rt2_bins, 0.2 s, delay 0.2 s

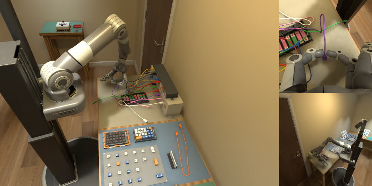R 422 250 865, -39 -44 -81, -77 63 3, 6, tips 0 -16 158, 30 119 162, 0 13 160, -30 120 162. Base. Camera 150 -727 1716, 33 66 -68, 92 -39 7

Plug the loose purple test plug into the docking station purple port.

0 129 130 124 122 133 130 237 128 128 128 128 129 127 128 128 128 128 128 128 128 128 128
